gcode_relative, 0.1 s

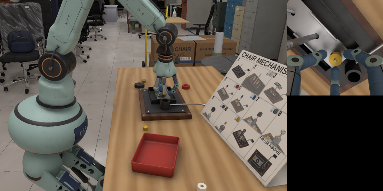R 395 58 915, -4 17 -98, 48 -86 -17, 37, tips 0 -26 147, 23 14 147, -23 13 146. Base. Camera 454 -907 1304, -14 91 -39, 99 15 0

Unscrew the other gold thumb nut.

G91 G1 X0.0 Y0.0 Z0.0 A-1.1 B2.0 C-12.4 S36.9
